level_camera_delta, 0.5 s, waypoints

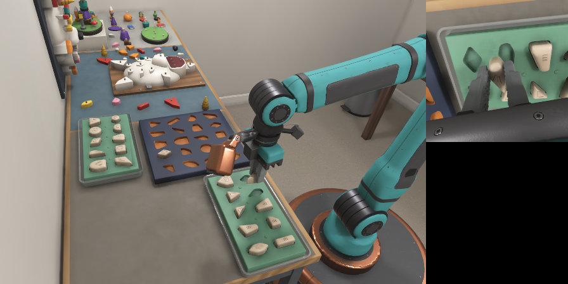R 151 589 588, 0 100 0, 45 0 -90, 20. Base. Camera 673, 4 64 77, 100 -6 0

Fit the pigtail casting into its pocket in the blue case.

R384495680500545500480 B500500500
